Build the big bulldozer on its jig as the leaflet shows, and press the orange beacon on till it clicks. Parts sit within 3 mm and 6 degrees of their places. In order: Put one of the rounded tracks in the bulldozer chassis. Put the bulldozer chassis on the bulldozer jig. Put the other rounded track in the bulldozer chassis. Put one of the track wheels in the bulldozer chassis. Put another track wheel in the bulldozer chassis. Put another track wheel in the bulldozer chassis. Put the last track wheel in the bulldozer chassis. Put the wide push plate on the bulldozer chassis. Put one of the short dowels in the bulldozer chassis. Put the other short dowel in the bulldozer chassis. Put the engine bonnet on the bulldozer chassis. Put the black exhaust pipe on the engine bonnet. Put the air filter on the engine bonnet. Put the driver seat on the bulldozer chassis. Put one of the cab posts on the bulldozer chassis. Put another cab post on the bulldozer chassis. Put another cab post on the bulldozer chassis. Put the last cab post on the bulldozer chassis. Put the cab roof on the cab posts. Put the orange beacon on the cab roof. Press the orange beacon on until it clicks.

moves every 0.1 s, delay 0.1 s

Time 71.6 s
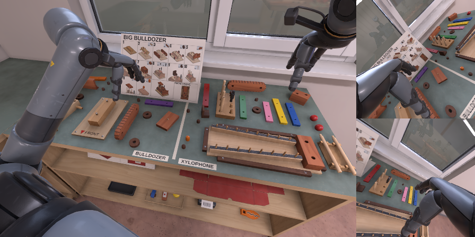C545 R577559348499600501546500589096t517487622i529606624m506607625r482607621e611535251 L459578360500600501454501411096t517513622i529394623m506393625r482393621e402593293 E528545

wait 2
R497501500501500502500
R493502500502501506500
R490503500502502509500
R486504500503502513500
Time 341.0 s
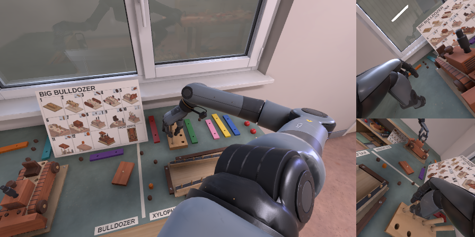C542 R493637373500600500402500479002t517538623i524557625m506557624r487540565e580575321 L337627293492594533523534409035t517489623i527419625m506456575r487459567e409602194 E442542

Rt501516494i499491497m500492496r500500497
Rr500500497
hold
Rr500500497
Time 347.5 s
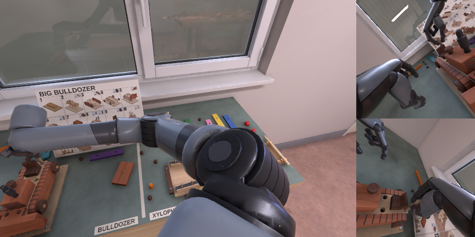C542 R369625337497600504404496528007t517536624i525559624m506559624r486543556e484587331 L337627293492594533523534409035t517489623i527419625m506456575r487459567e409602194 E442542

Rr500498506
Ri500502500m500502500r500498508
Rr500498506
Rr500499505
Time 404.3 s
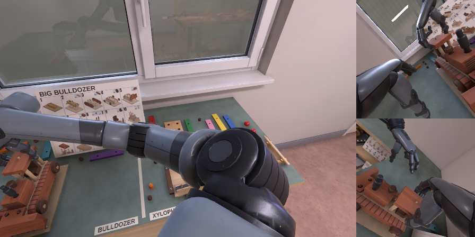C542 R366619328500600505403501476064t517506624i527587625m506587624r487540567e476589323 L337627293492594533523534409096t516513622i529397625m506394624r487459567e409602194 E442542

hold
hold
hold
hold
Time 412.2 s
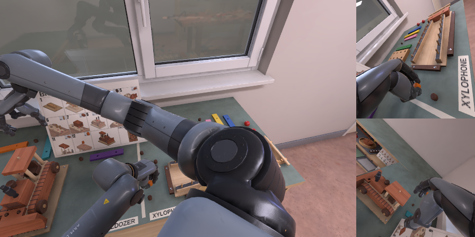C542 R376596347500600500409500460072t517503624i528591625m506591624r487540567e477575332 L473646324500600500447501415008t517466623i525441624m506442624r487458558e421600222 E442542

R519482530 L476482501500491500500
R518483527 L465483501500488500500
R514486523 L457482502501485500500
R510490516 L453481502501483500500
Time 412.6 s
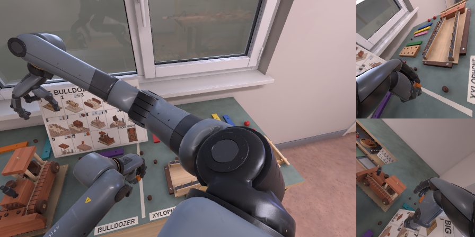C542 R383589359499600500409499460072t517503624i528591625m506591624r487540567e480571335 L458638324500600501463501407008t517466623i525441624m506442624r486458556e417599217 E442542

R506494510 L450481501501482501500
R503497505 L450481502501482501500
L450481502501482500500
L449481502501482501500
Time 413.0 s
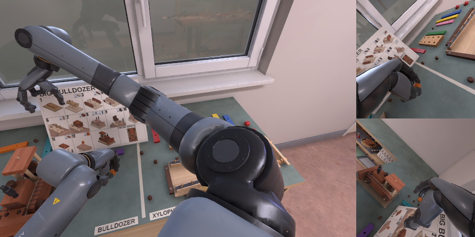C542 R385587362499600500409499460072t517503624i528591625m506591624r487540567e480569336 L436629325500600503490503401008t517466623i525441624m506442624r486458556e412597213 E442542

L449481502501482501500
L450480502501483501500
L450481502501482501500e491488500
L450481502501482501500
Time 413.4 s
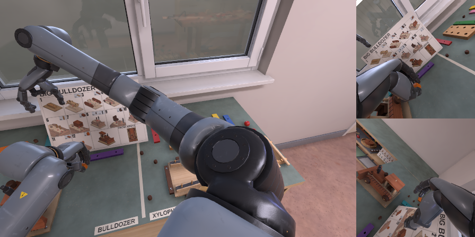C542 R385587362500600500409500460072t517503624i528591625m506591624r487540567e480569336 L414621326498600504517505402008t517466623i525441624m506442624r486458556e409594212 E442542

L449480502501482501500
L449481502501482502500
L450480502500482502500
L451480502500482501500
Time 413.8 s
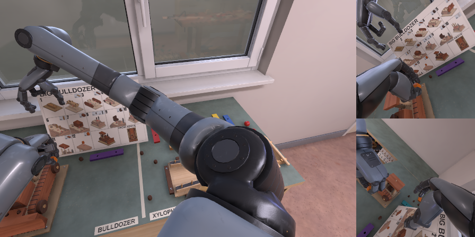C542 R385587362500600500409500460072t517503624i528591625m506591624r487540567e480569336 L391613327496600504544505410008t517466623i525441624m506442624r486458556e406588215 E442542

L452481502501483502500
L458484502501485502500
L465486502501487501500
L474493501501490501500
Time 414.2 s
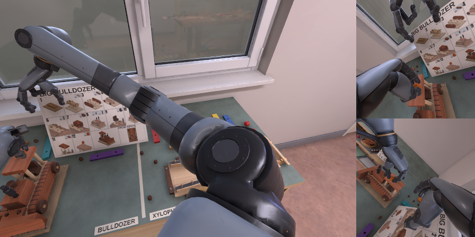C542 R385587362500600500409500460072t517503624i528591625m506591624r487540567e480569336 L372606328494600504563507423008t517466623i525441624m506442624r486458556e405581220 E442542

L481501500500494502500
L490508500500497501500
L497511500
L500508500
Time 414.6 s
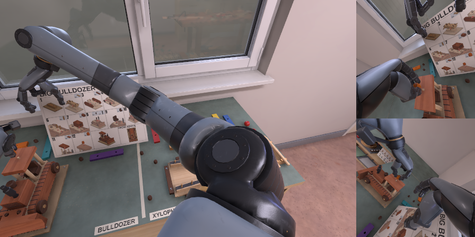C542 R385587362500600500409500460072t517503624i528591625m506591624r487540567e480569336 L367608328493600503568507427008t517466623i525441624m506442624r486458556e406581221 E442542

L500503500
hold
hold
hold
L501502501500499499500
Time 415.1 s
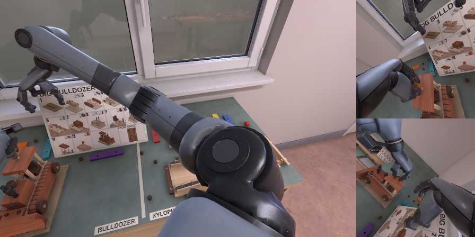C542 R385587362500600500409500460072t517503624i528591625m506591624r487540567e480569336 L367609328493600504568508427008t517466623i525441624m506442624r486458556e406581221 E442542

L501504501499500498500
L500504501499500498500
L500505500
L500505500500500499500
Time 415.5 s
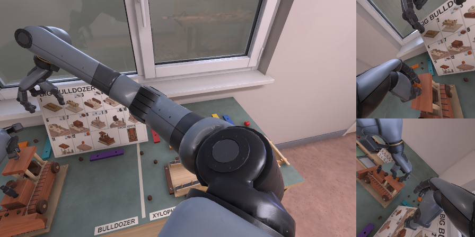C542 R385587362500600500409500460072t517503624i528591625m506591624r487540567e480569336 L367611329495600503568505427008t517466623i525441624m506442624r486458556e407581222 E442542

L500505500
L500505500
L500507499
hold
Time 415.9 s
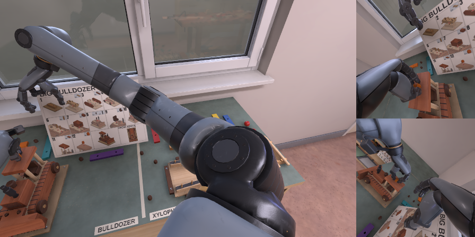C542 R385587362500600500409500460072t517503624i528591625m506591624r487540567e480569336 L367613329496600503568505427008t517466623i525441624m506442624r486458556e407582222 E442542

L500502500
hold
L500502500
hold
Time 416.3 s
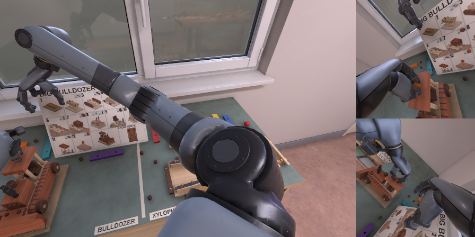C542 R385587362500600500409500460072t517503624i528591625m506591624r487540567e480569336 L367613329496600503568505427008t517466623i525441624m506442624r486458556e407582222 E442542

hold
Lt501482494i499510497m500508497r500499500
Lt500492498i500504499m500503499
Lt500501500i500499500m500499500r500501500
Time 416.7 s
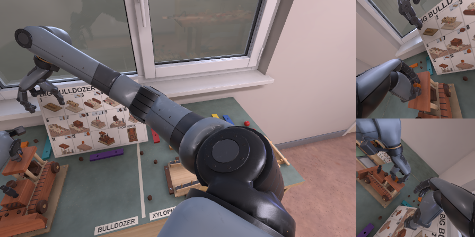C542 R385587362500600500409500460072t517503624i528591625m506591624r487540567e480569336 L367613329496600503568505427009t516466623i525441625m506441624r486457556e407582222 E442542

Lr500501500
Lt501502500i500498500m500499500
Lt500502500i500498500m500498500
Lt500504500i500495500m500495500r500500501
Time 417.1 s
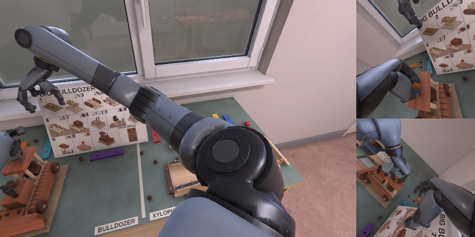C542 R385587362500600500409500460072t517503624i528591625m506591624r487540567e480569336 L367614329496600503568505427013t517468623i525438625m506439624r487458556e407582222 E442542

Lt500505500m500494500r500501505
Lt500506500m500496500r500501507
Lt500505501r500501507
Lt500505501r500501505
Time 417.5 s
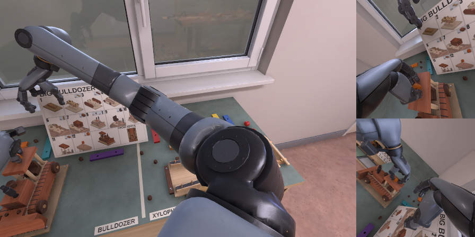C542 R385587362500600500409500460072t517503624i528591625m506591624r487540567e480569336 L367614329496600502568505427022t517473623i525434625m506434624r487459563e407582222 E442542

L500500500500500499500r500500504
L500498501499500498500r500500502
L500497501498500497500
L499495501499500497500t500499500
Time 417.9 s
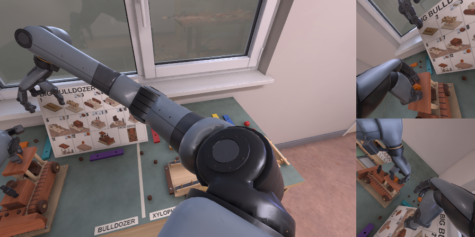C542 R385587362500600500409500460072t517503624i528591625m506591624r487540567e480569336 L367613329499600501568502427025t517476624i525434625m506434624r487460566e408581224 E442542

Lt500497500
L500498500
L500499500500500500500i500502500m500501500r500500501
Lt500495500i499506500m500505500
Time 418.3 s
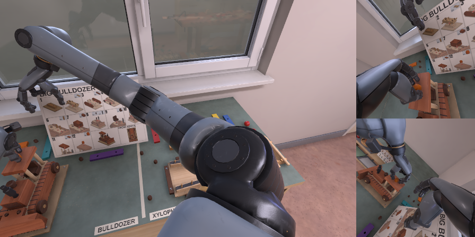C542 R385587362500600500409500460072t517503624i528591625m506591624r487540567e480569336 L367612329500600501568500427022t517473624i525434625m506434624r487460566e407580224 E442542

Lt500495500
Lt500495500i499506500m500505500
Lt500495500i499506500m500505500
Lt500495500i499506500m500505500
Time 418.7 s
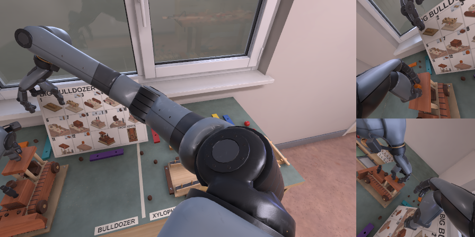C542 R385587362500600500409500460072t517503624i528591625m506591624r487540567e480569336 L367612329500600501568500427012t517469624i525441625m506440625r487460567e407580224 E442542

Lt500497499i500503499m500501499
Lt502487496i500506497m500505497r500500498
Lt503477491i499510495m500509495r500500497
Lt503474489i499512495m500511494
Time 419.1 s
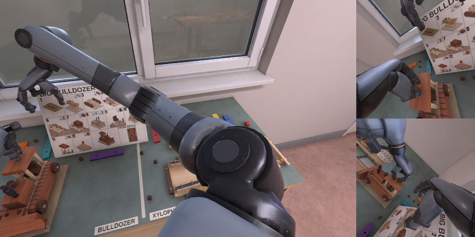C542 R385587362500600500409500460072t517503624i528591625m506591624r487540567e480569336 L367612329500600501568500427008t517466623i524443624m506441624r487459565e407580224 E442542

Lr500500497
Li499512495m500513494r500500497
Lt503477491
Lr500500497
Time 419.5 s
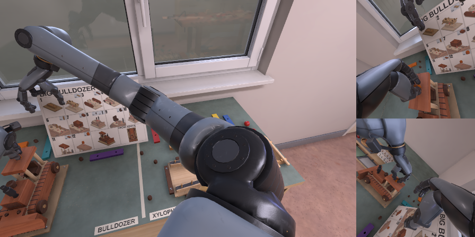C542 R385587362500600500409500460072t517503624i528591625m506591624r487540567e480569336 L367612329500600501568500427006t517465623i524444624m506441624r487459562e407580224 E442542

hold
hold
L500503500r500499497e498498499
L500506500
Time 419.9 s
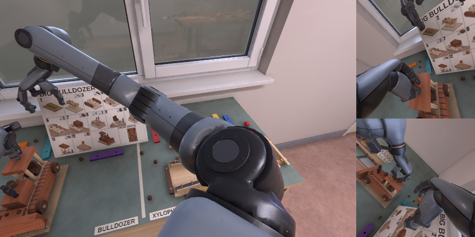C542 R385587362500600500409500460072t517503624i528591625m506591624r487540567e480569336 L367612329500600501568501427006t517465623i524444624m506441624r487459559e407579224 E442542

L500509499
L500512499
L500515500r500499499
L500516500
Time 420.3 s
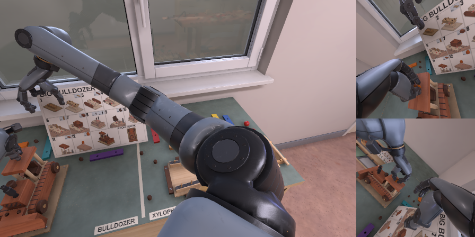C542 R385587362499600500409499460072t517503624i528591625m506591624r487540567e479569337 L366613330499600502568502427006t517465623i524444624m506441624r487458557e406580224 E442542

L499516499
hold
hold
hold
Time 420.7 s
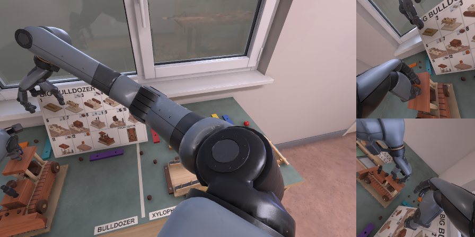C542 R385587362499600500409499460072t517503624i528591625m506591624r487540567e479570337 L366613330499600502568502427006t517465623i524444624m506441624r486458557e406580224 E442542

L499512499
L499509499
L499505500
L499501500
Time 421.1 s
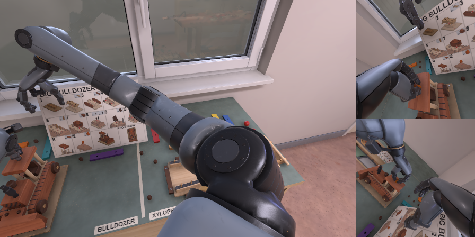C542 R385587362499600500409499460072t517503624i528591625m506591624r487540567e480569337 L367613329500600501568501427006t517465623i524444624m506441624r486458557e407580224 E442542

L499498500
L500496500
L501496500
hold
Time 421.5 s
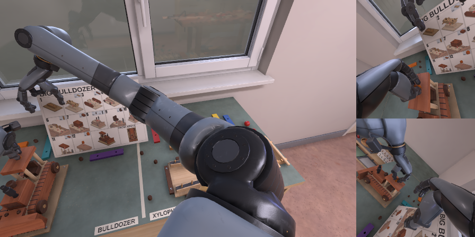C542 R385587362500600500409500460072t517503624i528591625m506591624r487540567e480569336 L367611329500600501568500427006t517465623i524444624m506441624r486458557e407579224 E442542

hold
hold
hold
hold
